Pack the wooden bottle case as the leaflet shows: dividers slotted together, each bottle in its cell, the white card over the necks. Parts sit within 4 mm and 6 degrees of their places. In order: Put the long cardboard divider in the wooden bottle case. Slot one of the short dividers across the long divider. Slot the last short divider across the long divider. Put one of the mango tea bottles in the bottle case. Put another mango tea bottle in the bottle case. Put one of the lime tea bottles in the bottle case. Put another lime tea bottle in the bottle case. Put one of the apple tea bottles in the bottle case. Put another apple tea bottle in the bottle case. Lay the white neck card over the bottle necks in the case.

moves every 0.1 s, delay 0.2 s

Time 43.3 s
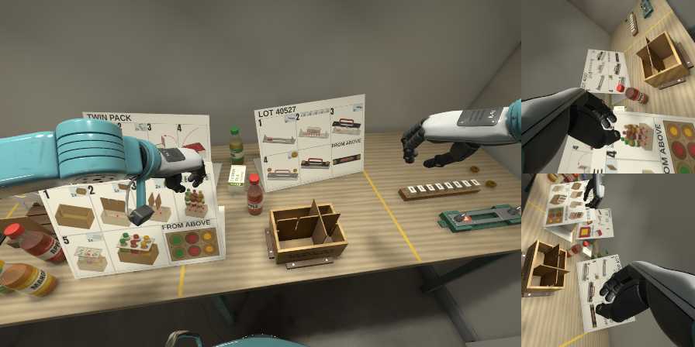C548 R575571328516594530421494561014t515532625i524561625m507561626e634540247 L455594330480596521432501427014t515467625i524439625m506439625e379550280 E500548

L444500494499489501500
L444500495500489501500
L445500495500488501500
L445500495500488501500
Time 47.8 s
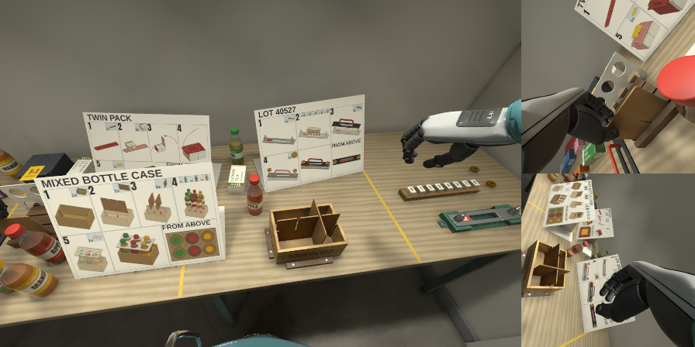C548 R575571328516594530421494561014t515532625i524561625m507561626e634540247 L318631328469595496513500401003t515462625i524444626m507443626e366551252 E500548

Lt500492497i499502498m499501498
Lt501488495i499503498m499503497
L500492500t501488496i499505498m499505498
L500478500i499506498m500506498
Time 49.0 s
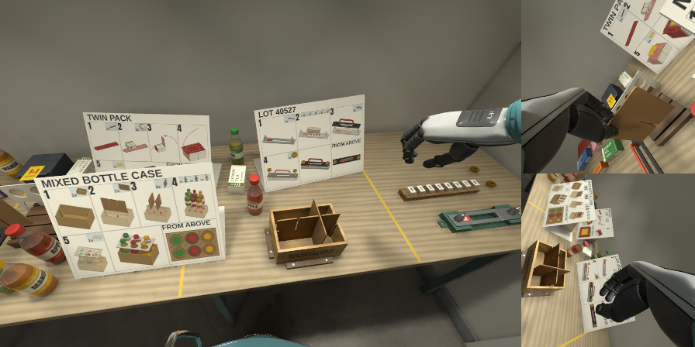C548 R575571328516594530421494561014t515532625i524561625m507561626e634540247 L320602327469595496513500401000t515459625i523446626m507446626e363541240 E500548

L507445496e499498497
L508446496
L517450497500503499500
L529458499500506499500
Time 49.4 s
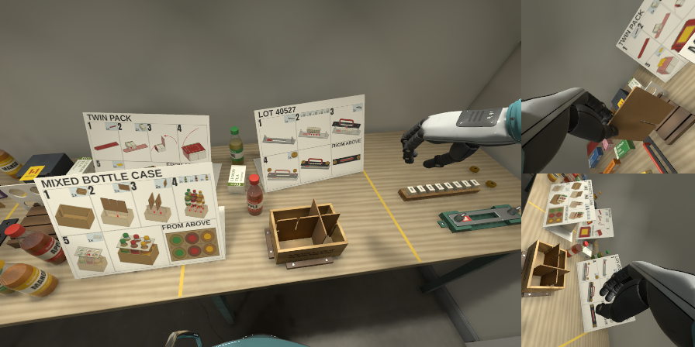C548 R575571328516594530421494561014t515532625i524561625m507561626e634540247 L322579325469595496513500401000t515459625i523446626m507446626e363538236 E500548

L541471500499508500500
L549484502499510500500
L554494503500512500500
L556499503500513500500
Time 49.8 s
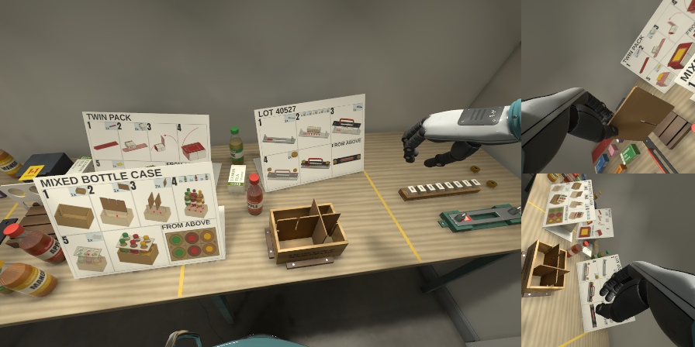C548 R575571328516594530421494561014t515532625i524561625m507561626e634540247 L333561324469595498506500400000t515459625i523446626m507446626e363537235 E500548

L556501503500513499500e499502498
L556501503500513499500e499502503
L556501504500513499500e499502506
L555501503500513499500
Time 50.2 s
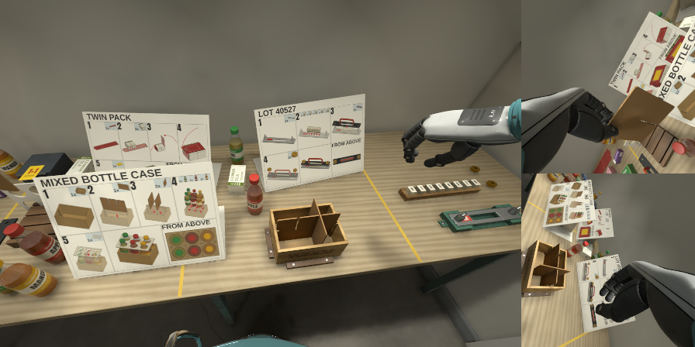C548 R575571328516594530421494561014t515532625i524561625m507561626e634540247 L356559325469595504489500401000t515459625i523446626m507446626e363536233 E500548

L555501503500512499500
L555500503500512500500
L555500504499513500500
L556500504499513499500
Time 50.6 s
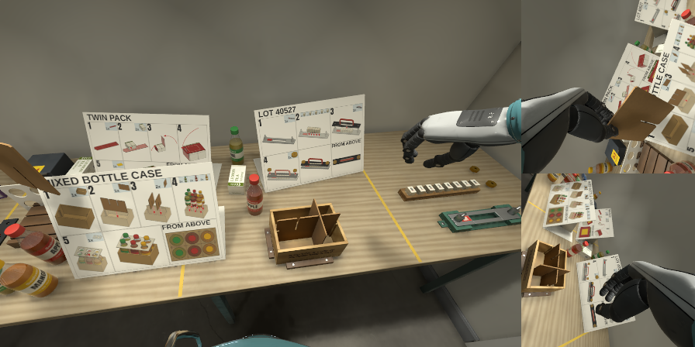C548 R575571328516594530421494561014t515532625i524561625m507561626e634540247 L382560327471595510469501405000t515459625i523446626m507446626e363537238 E500548

L555500503500513499500
L555500503500512500500
L555500503500512500500
L555500504500513499500
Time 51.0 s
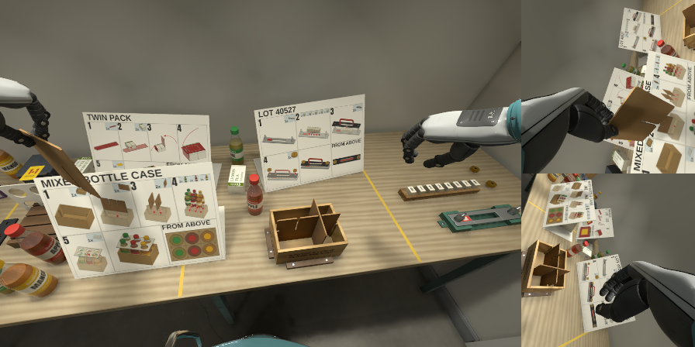C548 R575571328516594530421494561014t515532625i524561625m507561626e634540247 L402560329473595514454500411000t515459625i523446626m507446626e364537246 E500548

L555500504500513499500e511497537
L555500503500513500500e514495539
L555500503500513500500
L555500503500512500500
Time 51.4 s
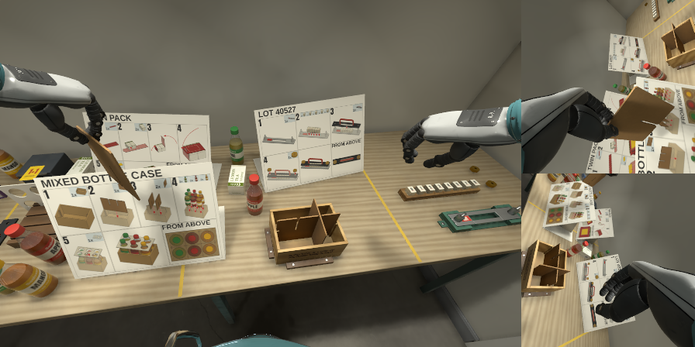C548 R575571328516594530421494561014t515532625i524561625m507561626e634540247 L425560330476595519439500421000t515459625i523446626m507446626e368537261 E500548

L555501504500512499500
L554504503500512499500
L554507503500513499500
L554511503500513500500e531501534
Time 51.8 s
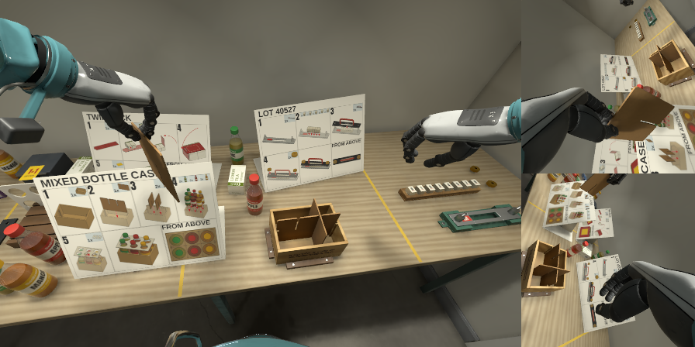C548 R575571328516594530421494561014t515532625i524561625m507561626e634540247 L451560332480595523424500435000t515459625i523446626m507446626e380536282 E500548

L553515504500512500500e531504531
L551518503501512500500e533506528
L550522503500512499500e533510525
L549524503500511499500
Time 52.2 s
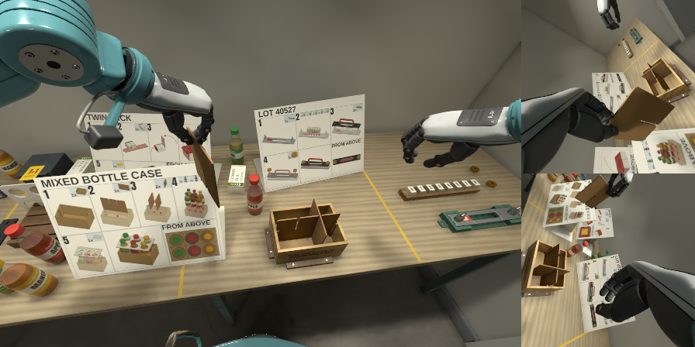C548 R575571328516594530421494561014t515532625i524561625m507561626e634540247 L470564333483595526415499447000t515459625i523446626m507446626e390537293 E500548

L549525503500511499500
L549525503501511500500
L549525503501511500500
L548525503500511499500t502489496i499505498m499505497
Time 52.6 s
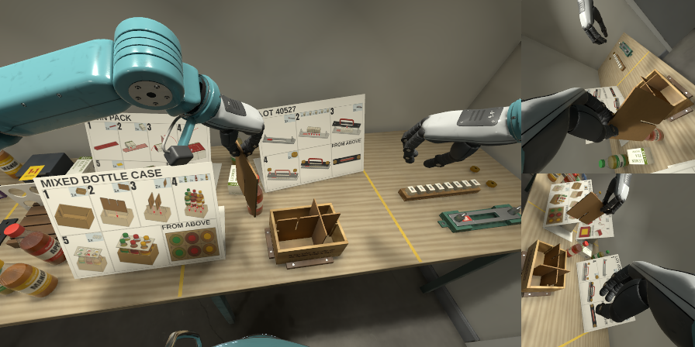C548 R575571328516594530421494561014t515532625i524561625m507561626e634540247 L494575335489595528407500464000t515459625i523446626m507446626e408542305 E500548

L548526503500511499500
L548526503501511500500
L540526502501510500500
L526526502500507499500
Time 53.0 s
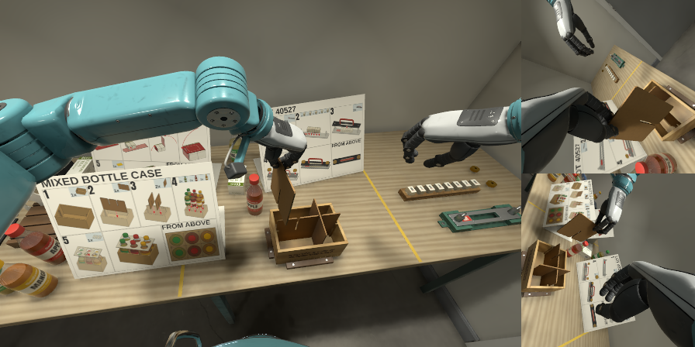C548 R575571328516594530421494561014t515532625i524561625m507561626e634540247 L512584336493595529403500477000t515459625i524446626m506446625e421547309 E500548

L513520501500503499500e510508500
L504510500
hold
L500500500
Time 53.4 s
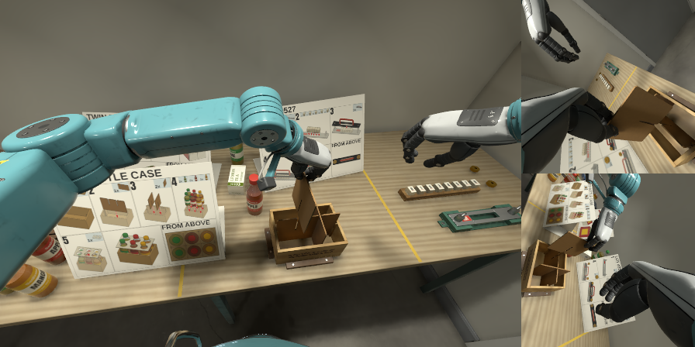C548 R575571328516594530421494561014t515532625i524561625m507561626e634540247 L524595337496595530401500487000t515459625i524446626m506446625e432552310 E500548

hold
L499501500
L498505500498501498500
L497509500497502496500
L498513501498502497500
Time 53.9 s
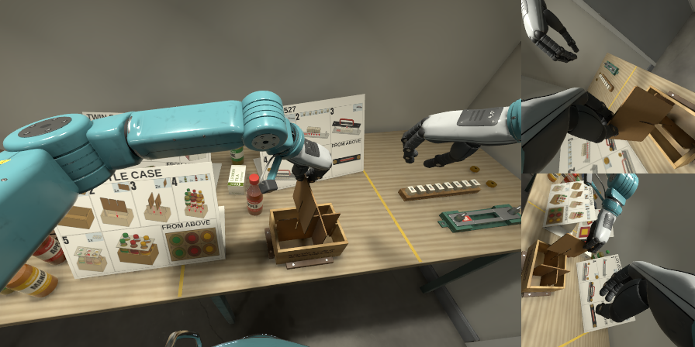C548 R575571328516594530421494561014t515532625i524561625m507561626e634540247 L524595337496595531401500487000t515459625i524446626m506446625e431552310 E500548

L499515501
L500520500
L500524500
L500524500
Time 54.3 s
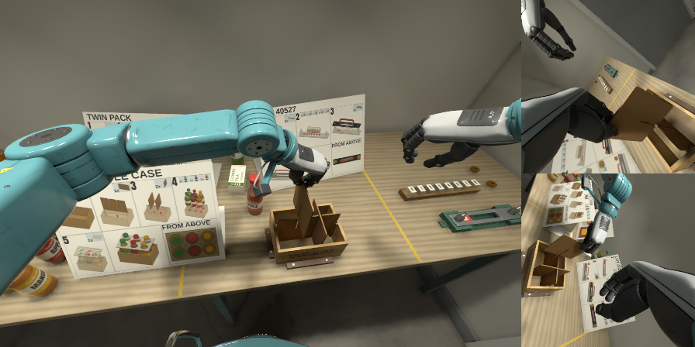C548 R575571328516594530421494561014t515532625i524561625m507561626e634540247 L524600337500596528401503489000t515459625i524446626m506446625e429556309 E500548

L500520500
L500517499
L500515500
L500509500
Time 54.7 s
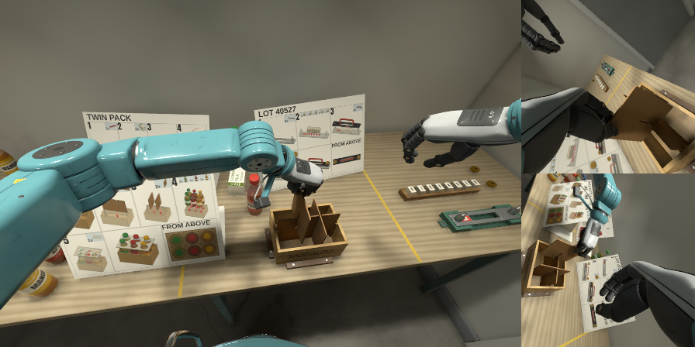C548 R575571328516594530421494561014t515532625i524561625m507561626e634540247 L524610337500596528401503489000t515459625i524446626m506446625e430563307 E500548

hold
hold
hold
L500504500500500499500
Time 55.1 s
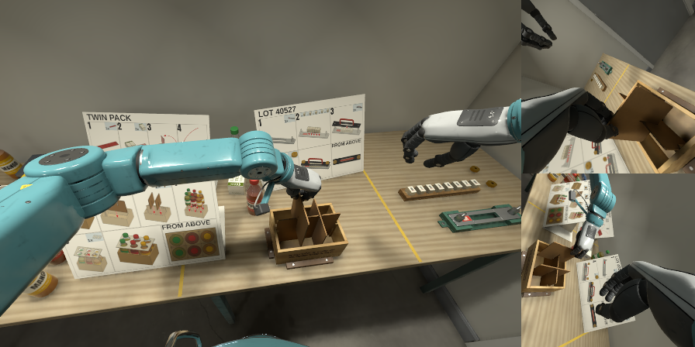C548 R575571328516594530421494561014t515532625i524561625m507561626e634540247 L524613337500596528401503489000t515459625i524446626m506446625e430564307 E500548

L500508500t501489496m500504498
L500511500
L500512500
L501519500
L500525500
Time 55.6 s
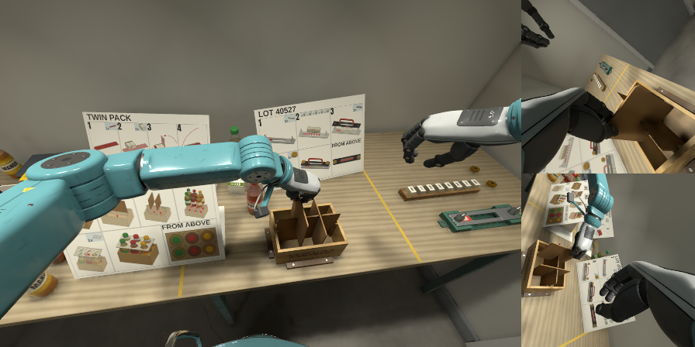C548 R575571328516594530421494561014t515532625i524561625m507561626e634540247 L524616337501596528401504489000t515459624i524446626m506446625e430566306 E500548

L500527500
L500525500
L500519500
L500514500
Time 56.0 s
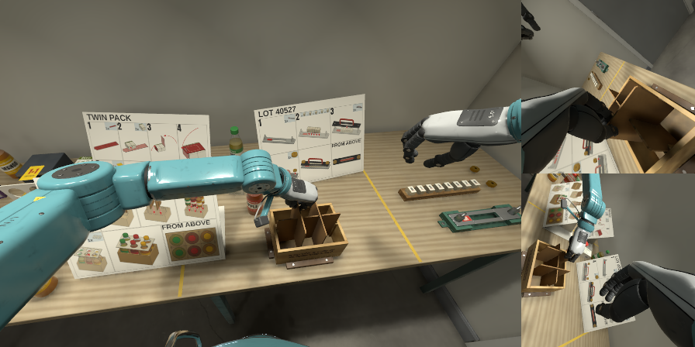C548 R575571328516594530421494561014t515532625i524561625m507561626e634540247 L524625337501596528401504489000t515459624i524446626m507445625e431570304 E500548

L500508500
hold
hold
hold
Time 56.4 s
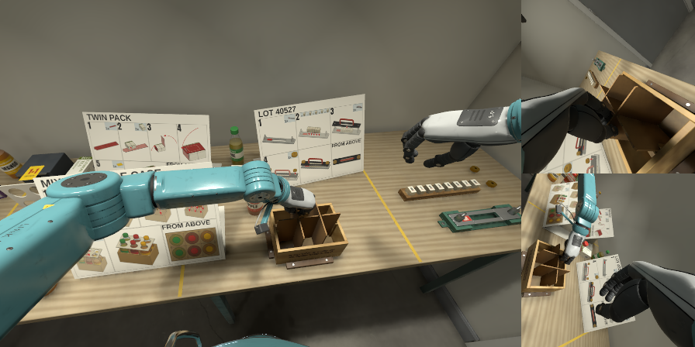C548 R575571328516594530421494561014t515532625i524561625m507561626e634540247 L524631337501596528401504489000t515459624i524446626m507446625e431574303 E500548

L499500500t501492497i499504498m500503498
R498500501 Lt500497499i500501499m500501499
R486500502 L500499500t500501500i500499500m500499500
R472500504 Lt500501500i500499500m500499500
R460500506e490508539 L500498500t500502500i500498500m500498500
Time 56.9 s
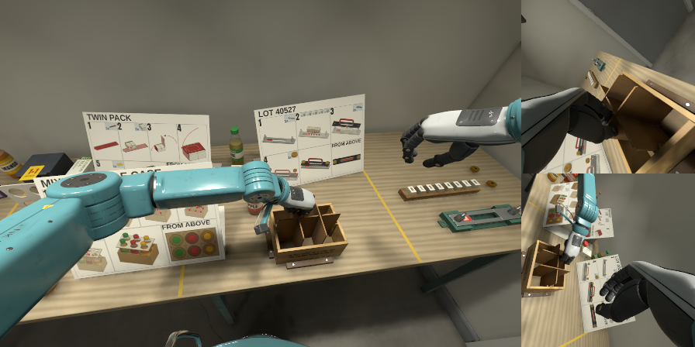C548 R574571328516594530421494561014t515532625i524561625m507561626e634540248 L524631337501596528401504489000t515460624i524445625m507445625e431574303 E500548

R456500507e485506545 L500496501t500502500i500498500m500498500
R462499506e484505540 L500487500t500506500i500495500m500495500
R472500504 L499476500t500506500i500495500
R485499502 L495467500500499500500e491481507
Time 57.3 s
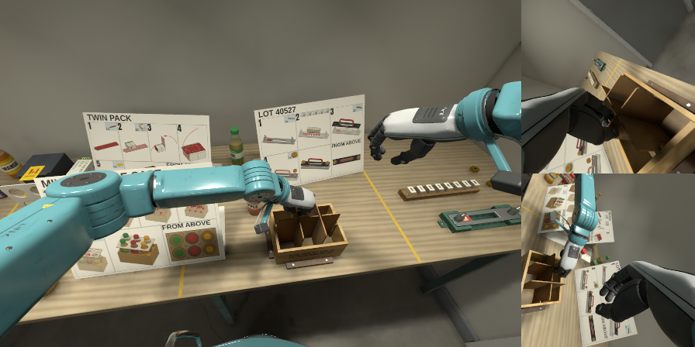C548 R558571330516594530421494561014t515532625i524561625m507561626e630543262 L524630337501596528401504489005t515462625i524443626m507442625e431573303 E500548

L488464499500497500500i500499500e485480506
L473465498500494500500e473482502
L460468497501492500500
L453471497501491500500
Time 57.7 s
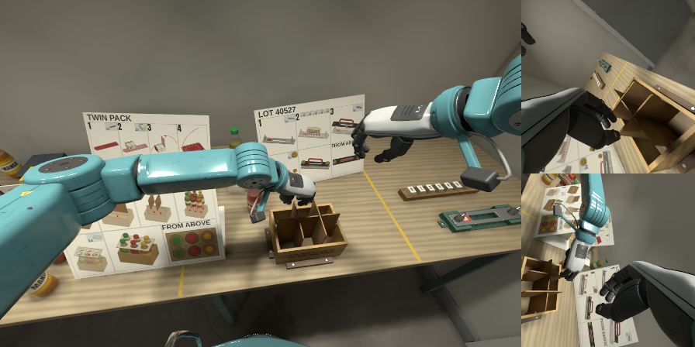C548 R553571331516594530421494561014t515532625i524561625m507561626e626545270 L520617337500596528401504486014t515467624i524439625m507439625e427567305 E500548

L452471497501491500500
L452471496501490501500
L452472496501490501500
L452472497500490501500
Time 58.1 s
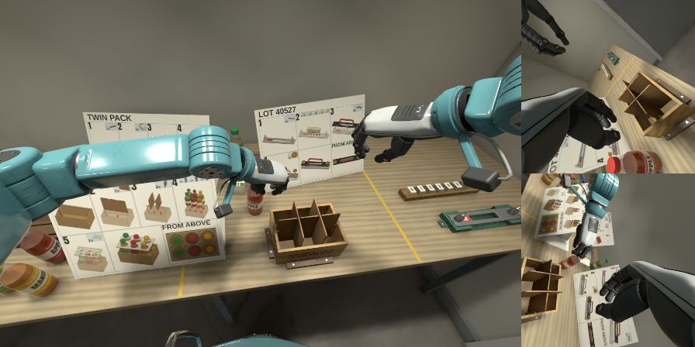C548 R553571331516594530421494561014t515532625i524561625m507561626e627545270 L501604335497595530404505474014t515468624i524439625m507439625e411561302 E500548

L452472497500491501500
L452471497501491500500e462479476
L453471497501490500500
L453471497501490501500
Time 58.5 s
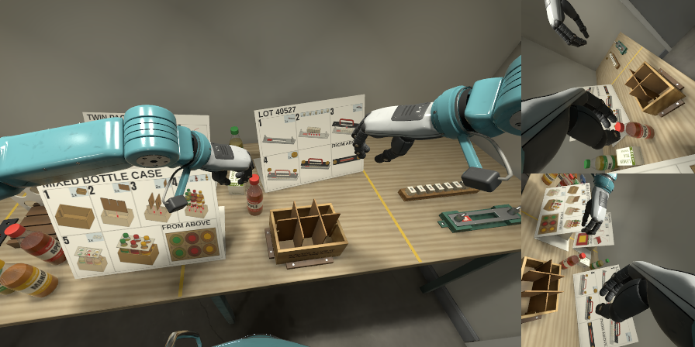C548 R553571331516594530421494561014t515532625i524561625m507561626e627545270 L481592334492595531408505461014t515468624i524439625m507439625e394555295 E500548

L453471497501490501500
L452472497501491500500
L453473497501491500500
L461477497500492501500
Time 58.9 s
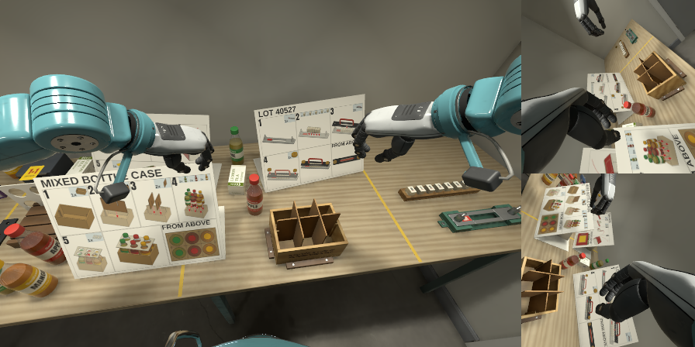C548 R553571331516594530421494561014t515532625i524561625m507561626e627545270 L461580332488594531415506448014t515468624i524439625m507439625e380546283 E500548

L471482498500494501500
L484490500
L494496500500498500500
hold
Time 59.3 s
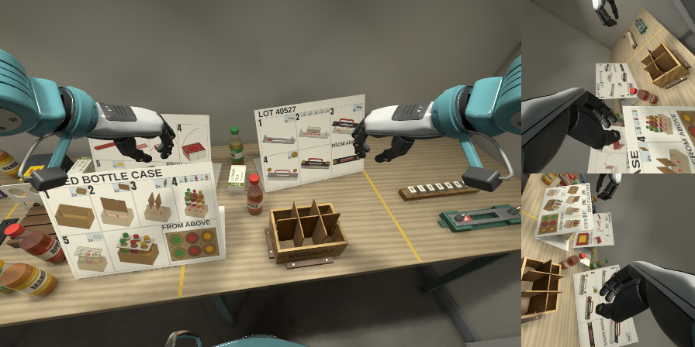C548 R553571331516594530421494561014t515532625i524561625m507561626e627545270 L446571331484594530420506440014t515468624i524439625m507439625e372542271 E500548

L500500500500500500500
hold
hold
B500502500
B498505498
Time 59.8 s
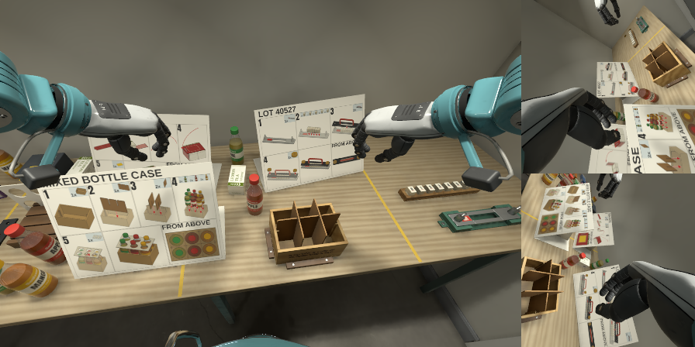C548 R553571331516594530421494561014t515532625i524561625m507561626e627545270 L445571331484594530421506440014t515468624i524439625m507439625e371541269 E500548

R499500500 L500501500 B496510496
B495516495
B493523493
B491528491
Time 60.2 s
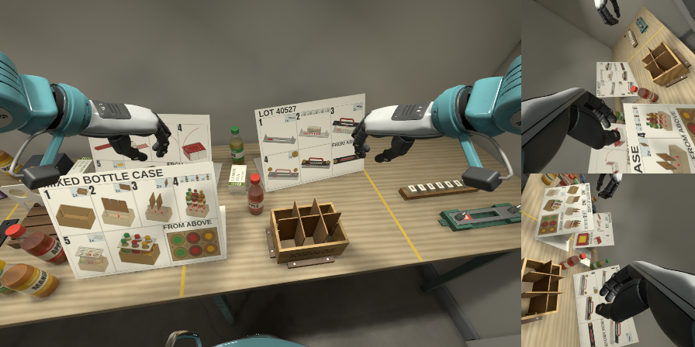C548 R553571331516594530421494561014t515532625i524561625m507561626e626545270 L445571331484594530421506440014t515468624i524439625m507439625e371541269 E500548

B489532489
B488537488
B486542486
B485547484
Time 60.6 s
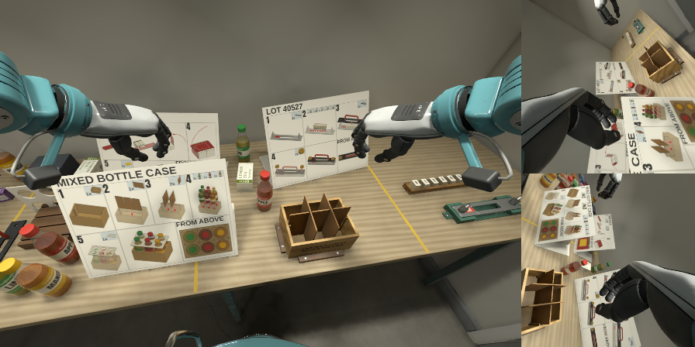C548 R553571331516594530421494561014t515532625i524561625m507561626e627545270 L446571331484594530421506440014t515468624i524439625m507439625e371541269 E500548

B484551483
B483554482
B482557481
B481560480
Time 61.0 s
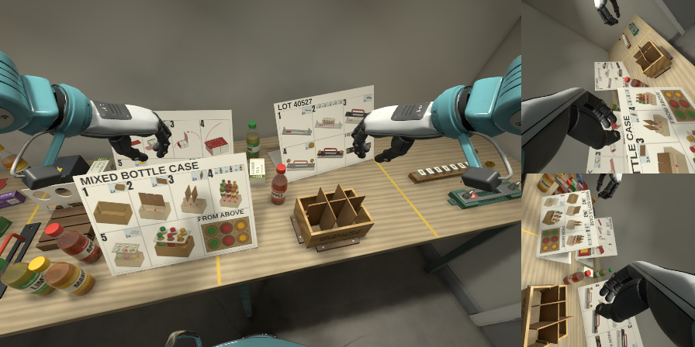C548 R553571331516594530421494561014t515532625i524561625m507561626e624545268 L446571331484594530421506440014t515468624i524439625m507439625e369541269 E500548

B480563479
R499500500 B479566478
B479568478
B478569477
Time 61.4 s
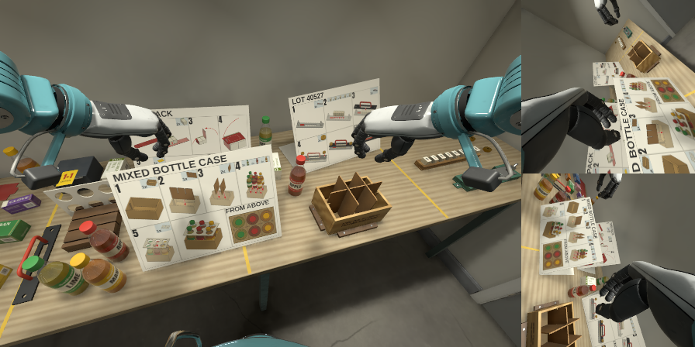C548 R553571331516594530421494561014t515532625i524561625m507561626e623545268 L446571331484594530421506440014t515468624i524439625m507439625e368541269 E500548

B478569477
B478570477
B478570477
B478570476
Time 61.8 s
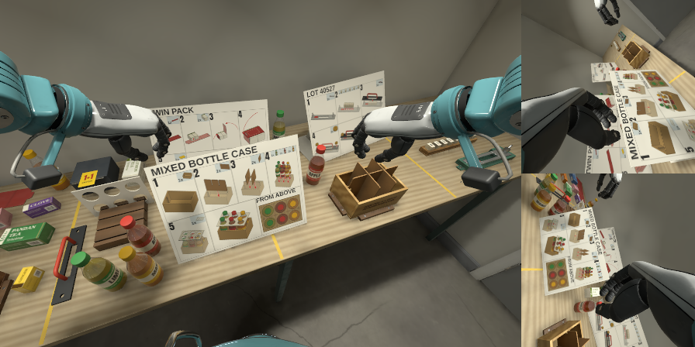C548 R553571331516594530421494561014t515532625i524561625m507561626e627545270 L446571331484594530421506440014t515468624i524439625m507439625e371541270 E500548

B479569477
B479567478
B479565478
B480563479
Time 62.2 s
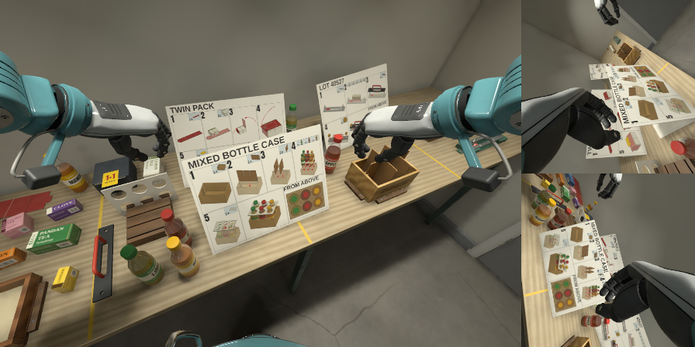C548 R553571331516594530421494561014t515532625i524561625m507561626e624545268 L446571331484594530421506440014t515468624i524439625m507439625e368541270 E500548

B481561480
B482558481
B483554482
B484550483
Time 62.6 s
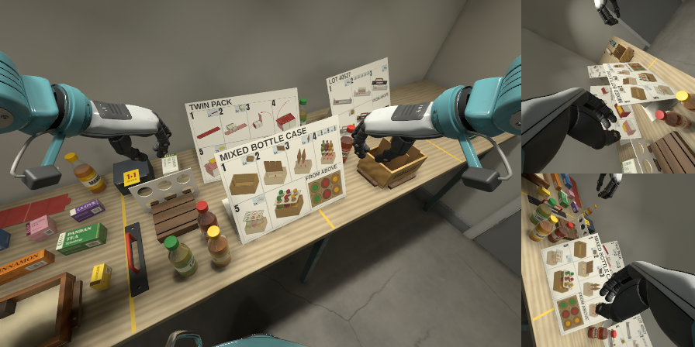C548 R553571331516594530421494561014t515532625i524561625m507561626e627545270 L446571331484594530421506440014t515468624i524439625m507439625e372541270 E500548

B485546484
B486542486
B488537488
B490532489
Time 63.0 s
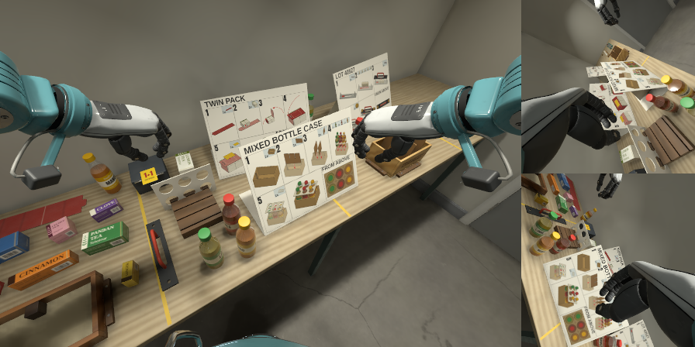C548 R553571331516594530421494561014t515532625i524561625m507561626e625545269 L446571331484594530421506440014t515468624i524439625m507439625e370541269 E500548

B491527491
B493522493
B495516495
B497510496
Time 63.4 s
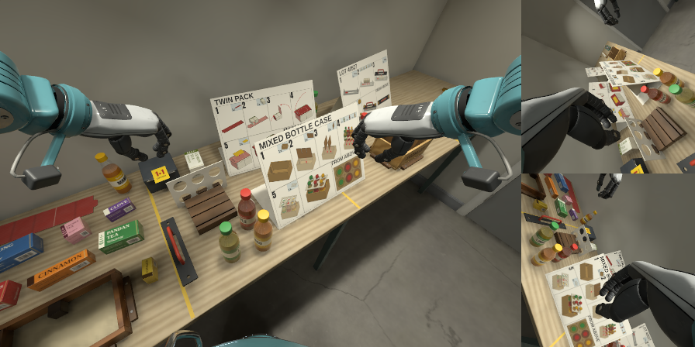C548 R553571331516594530421494561014t515532625i524561625m507561626e627545270 L446571331484594530421506440014t515468624i524439625m507439625e372541269 E500548

B498505498
hold
hold
hold
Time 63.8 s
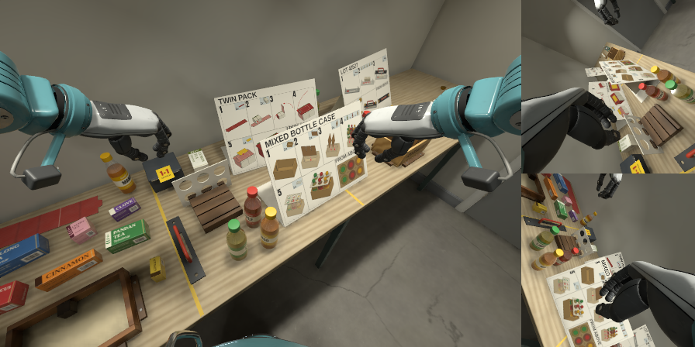C548 R553571331516594530421494561014t515532625i524561625m507561626e627545270 L446571331484594530421506440014t515468624i524439625m507439625e372541269 E500548

hold
R487508497500496500500t500498500i500502500m499503500 L487505508500497500500t500504500i500496500m500496500
R473517494499491500500t500492500i500508500m499508500 L473510517500495500500t500509500i500491500m500491500
R462523493499488500500t500487500i500513500m500513500 L462515524500493500500t500513500i500487500m500487500
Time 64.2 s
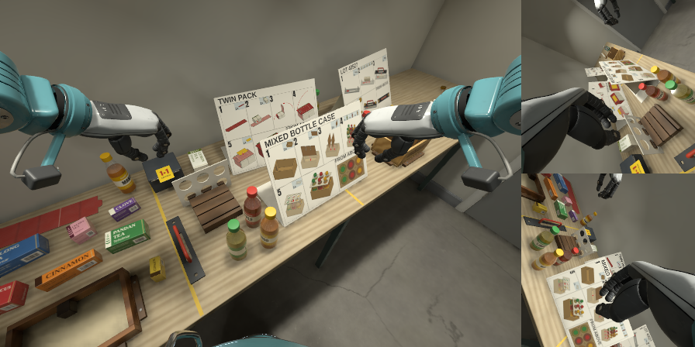C548 R553571331516594530421494560014t515532625i524561625m507561626e627545270 L445571331484594530421506439014t515468624i524439625m507438625e371541269 E500548

R457526492499486500500 L458517527501492500500
R456527491499486500500m500506499 L457517528501492501500
R457527491499486501500 L457516527501492501500
R457527492499486501500 L457516527500491501500
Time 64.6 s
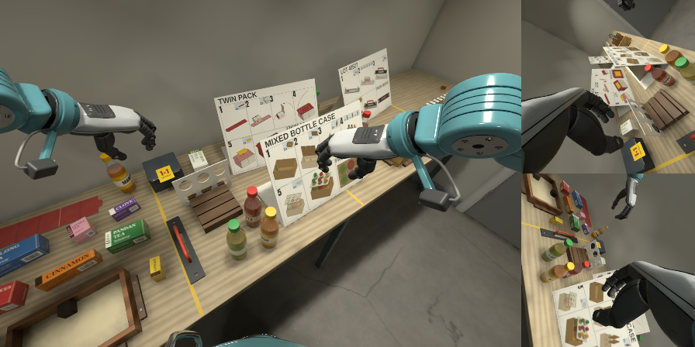C548 R537581328511594531411495546039t515520625i524574625m507574626e621550278 L430577341481594529427506432039t515480625i524426625m507426625e369543264 E500548

R457527492499486501500 L457517528501491500500
R460529495499487500500 L457517528501492500500
R464531499499489500500e475517516 L457516527501492501500
R471531504499492500500 L458516527501492501500
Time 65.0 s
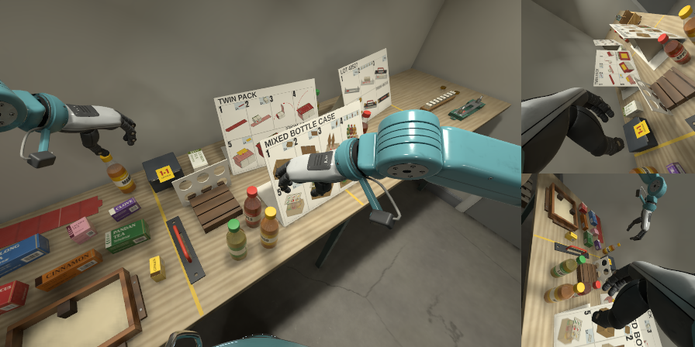C548 R519592325504595531404495527041t515519625i524575625m506575625e611559288 L412584353477594526436506423041t515481624i524425625m507425625e368545262 E500548

R479530508499495501500 L458516528501491501500
R486528511 L457517528501491501500
R491523511 L458517528501492500500e507504515
R495514507501499500500 L461520527501493500500
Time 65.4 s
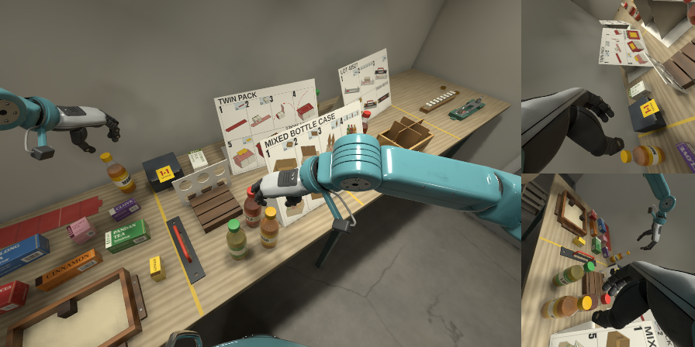C548 R507607327500595530402495517041t515519625i524575625m506575625e600567293 L391592365473593524447506415041t515481624i524425625m507425625e370548266 E500548

L465522527501494501500
L473525524500495501500
L481526521
L488525518
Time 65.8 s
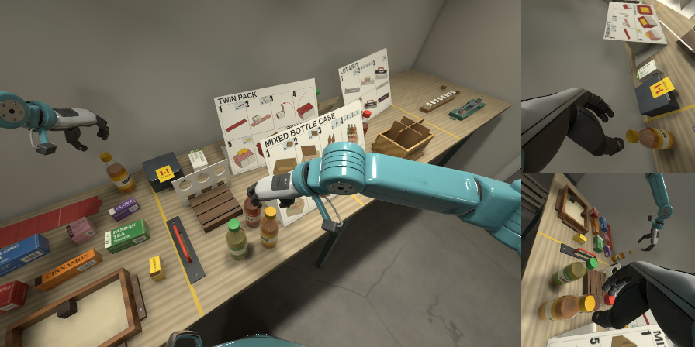C548 R506610329500595531401495516041t515519625i524575625m506575625e599569294 L378600375471593522454506412041t515481624i524425625m507425625e373550272 E500548

L492523514501499501500
L496514508
hold
L500500501
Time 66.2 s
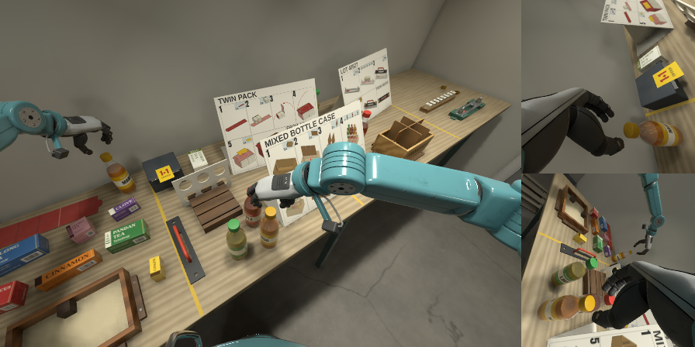C548 R506610329500595531401495516041t515519625i524575625m506575625e599569293 L373609381470593521456506411041t515481624i524425625m507425625e380555280 E500548

hold
hold
R500511500 L500511500
R500522500 L500521500
R499527500 L500526500
